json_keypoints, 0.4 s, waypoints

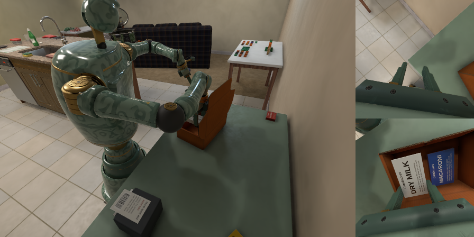R 497 -64 116, 0 -1 -100, 60 80 0, 57. L 471 351 132, 41 9 -91, 19 -98 -1, 40. Base. Camera 422 -737 638, -4 80 -60, 100 2 -5
{"right": {"points": [497.3, -63.3, 236.4, 474.2, -94.6, 116.6, 520.5, -33.5, 116.2]}, "left": {"points": [422.0, 341.0, 241.3, 477.0, 321.7, 132.1, 465.5, 380.9, 132.6]}, "base": [0.0, 0.0, 0.000]}

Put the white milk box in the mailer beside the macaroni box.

{"right": {"points": [494.3, -62.1, 171.4, 471.8, -92.4, 51.6, 516.9, -33.1, 51.3]}, "left": {"points": [421.9, 341.0, 241.4, 476.9, 321.7, 132.2, 465.4, 380.9, 132.6]}, "base": [0.1, 0.0, 0.000]}
